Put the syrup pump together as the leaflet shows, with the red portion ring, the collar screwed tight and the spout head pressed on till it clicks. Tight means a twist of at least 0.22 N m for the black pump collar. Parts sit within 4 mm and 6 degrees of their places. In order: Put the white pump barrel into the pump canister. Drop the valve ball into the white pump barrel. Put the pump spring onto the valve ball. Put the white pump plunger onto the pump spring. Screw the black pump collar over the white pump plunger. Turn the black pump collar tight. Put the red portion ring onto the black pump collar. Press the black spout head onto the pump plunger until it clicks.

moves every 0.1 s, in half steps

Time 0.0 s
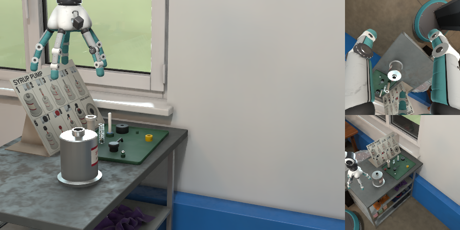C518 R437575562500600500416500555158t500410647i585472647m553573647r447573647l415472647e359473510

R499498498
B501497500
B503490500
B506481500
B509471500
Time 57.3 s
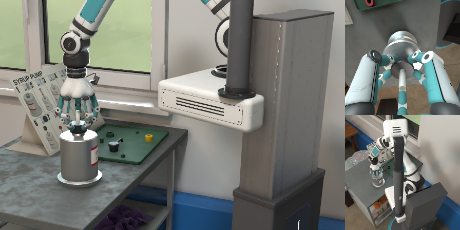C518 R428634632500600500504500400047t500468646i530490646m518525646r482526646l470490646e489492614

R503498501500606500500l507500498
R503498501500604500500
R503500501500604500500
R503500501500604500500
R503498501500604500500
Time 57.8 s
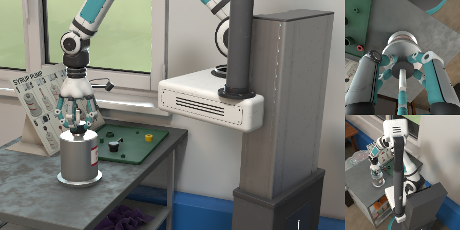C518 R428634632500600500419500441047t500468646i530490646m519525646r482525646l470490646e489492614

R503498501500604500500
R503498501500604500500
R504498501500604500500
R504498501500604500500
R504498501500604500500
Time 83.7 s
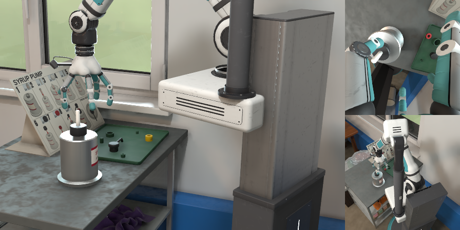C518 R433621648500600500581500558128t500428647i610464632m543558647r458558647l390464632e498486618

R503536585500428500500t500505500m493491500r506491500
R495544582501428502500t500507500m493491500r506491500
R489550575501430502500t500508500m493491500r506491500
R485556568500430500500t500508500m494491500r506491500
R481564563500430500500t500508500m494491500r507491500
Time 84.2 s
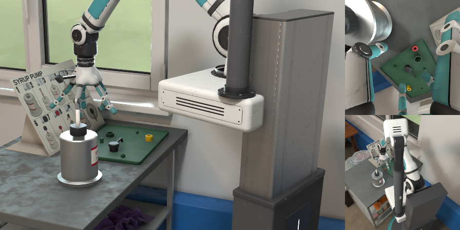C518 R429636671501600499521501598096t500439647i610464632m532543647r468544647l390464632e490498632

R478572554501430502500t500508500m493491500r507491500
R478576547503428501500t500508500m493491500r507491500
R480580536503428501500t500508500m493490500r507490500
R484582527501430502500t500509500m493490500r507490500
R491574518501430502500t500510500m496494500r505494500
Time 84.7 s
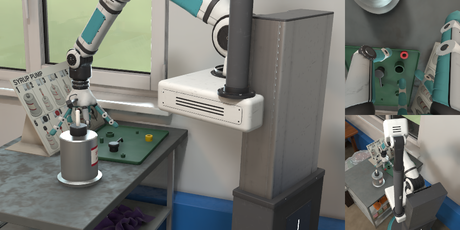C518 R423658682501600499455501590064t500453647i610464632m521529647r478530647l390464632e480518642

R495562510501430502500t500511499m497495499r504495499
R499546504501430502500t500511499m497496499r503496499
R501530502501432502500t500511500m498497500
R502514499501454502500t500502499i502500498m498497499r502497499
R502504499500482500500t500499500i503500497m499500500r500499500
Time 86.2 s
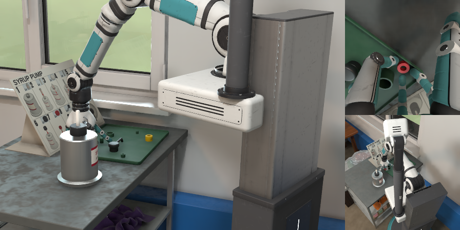C518 R423676683501600500415501553036t500473646i610464632m515520647r485520646l389464631e475533646

R502502499t500500501i503499497m499500500r500501500l498499498
Rt500500501m499500500r501500500
Rt500504499i502499498m498497499r502498499l499500499
Rt500502500i503499497m499498500r501499500l498500498
Rt500505500m498496500r502497500
Rm498497501r502497501l497499497
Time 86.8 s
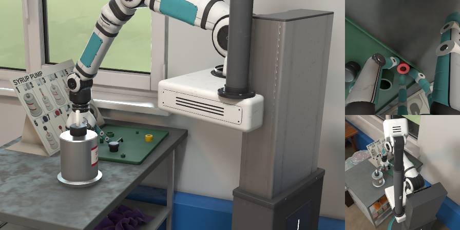C518 R423676683500600500415500553029t500476646i610464632m513517646r487518646l390465632e475534646

Rt500505500m497496500
Rt500501500m499500500r502496500
Rr503496500
Rt500499500r503496500
Rt500504499m498496499r501499499
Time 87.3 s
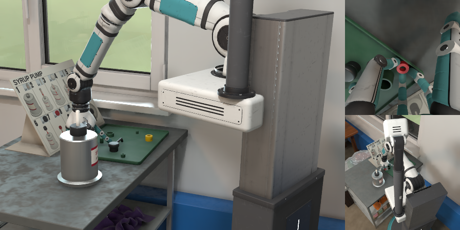C518 R422676683500600500415500553024t500478647i610464632m512517647r490514647l390464632e475534646

Rt500508496i501500499m496494497r502497497l500500499
R504494499500498500500i498501502l503501502
R504478499500494500500i496501504r502496497l505501504
R502456499500486500500i495502504m497494497l504501503
R502430499500474500500i495502504r503496498l503501502
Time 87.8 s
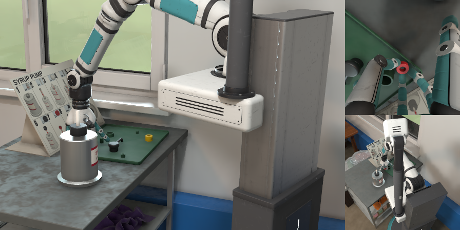C518 R423673682501600500414501551022t500479646i606466635m511516647r489514646l397466637e476530645

R503412495500466500500t500507497i494502504
R501398491500462500500t500508497i494502504m497493497r503495498l500500499
R504390486498462501500t500509496m496492496r504494497l498499499
R504388482498462501500i495501503
R506392473500462500500
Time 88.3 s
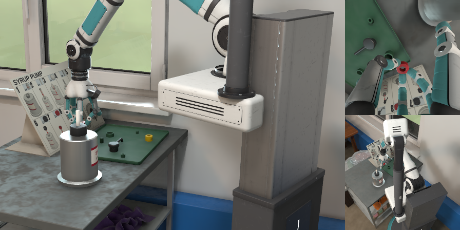C518 R423645679500600500401500516022t500479647i598468641m511516647r490514646l401468641e483510639

R506394462499462498500i496501502l499500499
R506398454499462498500
R506406443500462500500i497501501l502501501
R510416429500462500500i497501501l504501502
R512428416497462499500i497501502
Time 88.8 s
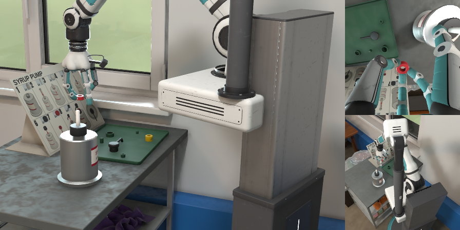C518 R424619665500600501402500480022t500479647i592470644m511516647r490514646l403468641e494492626

R512444408497462499500i497501501r503494497l504501502
R513464399500462500500l504501502
R513484399500462500500l504502502
R512502408497462499500
R510514427497462499500l503501501
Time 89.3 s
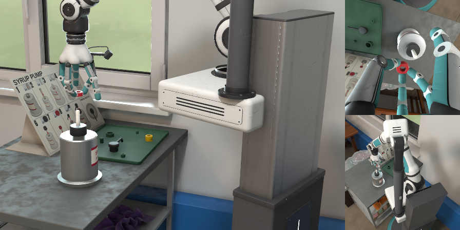C518 R427611639500600500416500446022t500479647i589471645m511516647r490514646l408470644e501483613

R508520453498462501500
R506516475498468501500
R505508490
R504500499500496500500
R503498501
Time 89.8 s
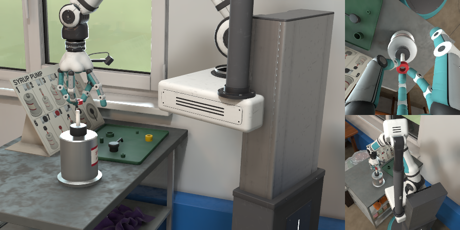C518 R428615632500600500429500429022t500479647i589471645m511516647r490514646l410471645e500483611

hold
R502502499
R500514500
R498522501
R501520502
R503516501m496491496l501500501
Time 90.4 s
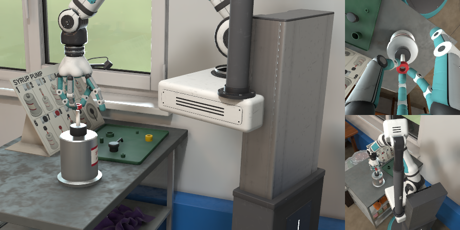C518 R428618632501600500429500429022t500479647i589471645m511516647r490514646l410471645e498485611

R504514501
R504514499
R504516499
R503520501
R503526501
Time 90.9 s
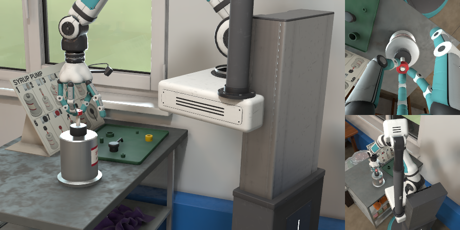C518 R428624632501600500429500429022t500479647i589471645m511515647r490514646l411471646e495487612

R503530501
R504528499
R504522499
R504516499
R503510501
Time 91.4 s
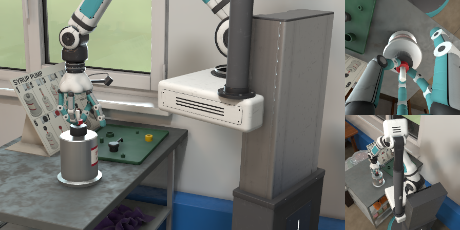C518 R428631632501600500429500429022t500479647i589471645m511515647r490514646l411471646e491490613

R503504501
hold
hold
Rt500505498m498494497r502497498
Rt500501500m500499500r500499500
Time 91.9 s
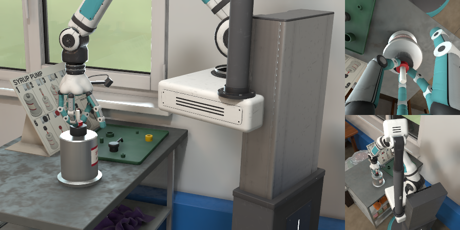C518 R428632632500600500429500429022t500479647i589471645m511515647r490514646l411471646e490491613

Rt500499500m500501500r500501500
Rm500501500r499501500
Rt500500499m501501499
Rt500499500r499501500
Rt500496500i502500499m503503500r497504500l498500499
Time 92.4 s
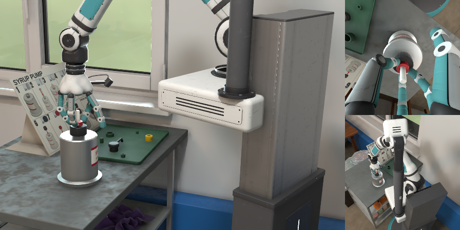C518 R428632632500600500429500429026t500477647i589471645m512517647r488516647l411471646e490490613

Rt500494500i511497494m504505500r496506500l488496493
Rt500497500i516495491l484495490
Ri514495492m502502500l485495490
R502494499t500500499i513496491m501502500r498502500l488496491
R502484499t500496500i508497493m503504500r497504500l491497493
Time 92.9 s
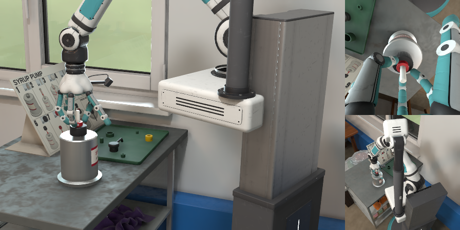C518 R428631632501600500429500429038t500473646i609465633m516522647r484522646l392465633e490490613

R504470501t500492500i505498495m505507500r495507500l494498495
R504458501t500492500i503499497m505506500r495507500
R503454501i502499498
R502462499l499500499
R502474499i504499496
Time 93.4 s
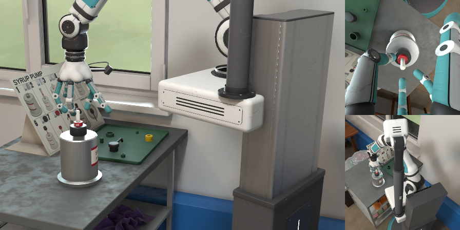C518 R428621632500600500429500429055t500464647i609464633m521529647r479529646l388464630e496486612

hold
R503496501
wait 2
Rt500499500i503499497m501502500r499501500l501500500
Rt500488504i498501502m507510503r493510504l506502505
Rt500470505i488504508m518525504r482525505l515505511
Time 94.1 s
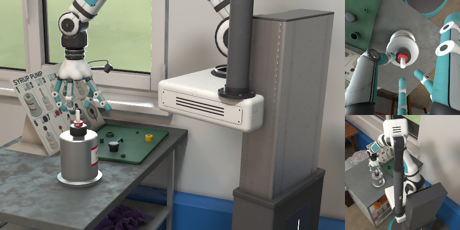C518 R428621632500600500429500429063t500460648i609465633m523532648r477532648l389464631e497486612

Rt500454501i480506512m525534501r474536501l522507515
Rt500460496i480506511m524533497r476533496l521507513
Rt500477495
Rt500491497l507502503
hold
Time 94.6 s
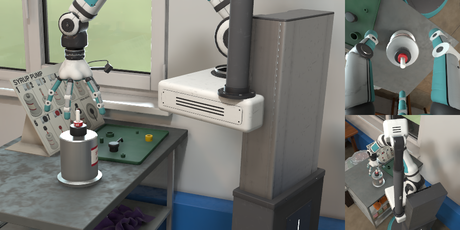C518 R428621632500600500429500429158t500411647i587472646m552571648r448572647l414472647e497486612

hold
R508486504500488500500t500508500i497501500m499499499r501498500l502501500
R516476511500476500500t500512500i494502500m497496499r504495500l506502500
R531478530500470500500t500511500i491503500m495493500r505493500l508503500
R545488548500470500500t500508500i491503500m494492500r506492500l509503500
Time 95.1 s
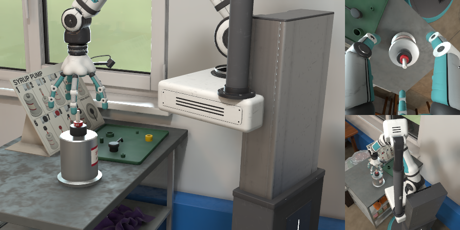C518 R431617635501600500440500420148t500421647i579474647m549567647r451567647l421475647e500483612

R554506566500472500500t500506500i490503500m494492500r506492500l509503500
R556520578501472502500t500505500i490503500m494492500r506492500l510503500
R552534582500472500500t500504499i490504499m494492499r506492499l510503499
R546540582500470500500t500505500i490504500m494491500r506492500l510503500
R538546584500470500500t500506500i490504500m494491500r506491500l510503500
